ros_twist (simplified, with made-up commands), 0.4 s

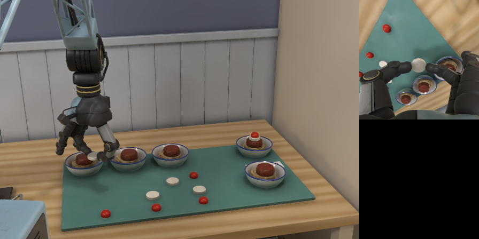R 694 -47 99, 0 0 -100, 54 84 0, 30, tips 0 -29 157, 30 105 171, 0 24 160, -30 105 171. Base. Camera -419 -373 665, 92 8 -38, 8 -100 -1

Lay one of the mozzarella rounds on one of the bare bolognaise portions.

twist: {linear: {x: 0.221, y: 0.121, z: -0.002}, angular: {x: 0.00, y: 0.00, z: 0.00}}
gripper: {position: 0.014}
thumb: {thumb_x: 0.000, thumb_y: 0.004, thumb_z: 0.000}
index: {index_x: 0.000, index_y: 0.000, index_z: 0.000}
middle: {middle_x: 0.000, middle_y: 0.000, middle_z: 0.000}
ring: {ring_x: 0.000, ring_y: -0.005, ring_z: 0.002}
cmd_vel: {linear: {x: 0.000, y: 0.000}, angular: {z: 0.000}}
